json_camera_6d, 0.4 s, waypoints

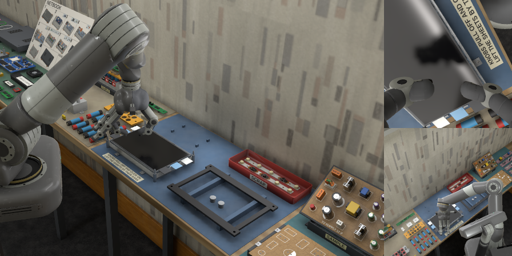R -199 21 1591, -3 86 50, -99 2 -10, 32, tips 0 -29 158, 30 122 160, 0 26 160, -30 124 158. Base. Camera 899, 3 -86 -50
{"arm": {"position": [-0.199, 0.021, 1.591], "rotation": [0.098, 0.502, -0.859, -0.995, 0.023, -0.101], "gripper": 0.032, "thumb": [0.000, -0.029, 0.158], "index": [0.030, 0.122, 0.160], "middle": [0.000, 0.026, 0.160], "ring": [-0.030, 0.124, 0.158]}, "base": [0.000, 0.000, 0.000]}

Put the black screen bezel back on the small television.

{"arm": {"position": [-0.128, 0.055, 1.538], "rotation": [-0.494, 0.425, -0.759, -0.869, -0.273, 0.413], "gripper": 0.032, "thumb": [0.000, -0.029, 0.158], "index": [0.030, 0.125, 0.156], "middle": [0.000, 0.026, 0.160], "ring": [-0.030, 0.126, 0.156]}, "base": [0.000, 0.000, 0.000]}
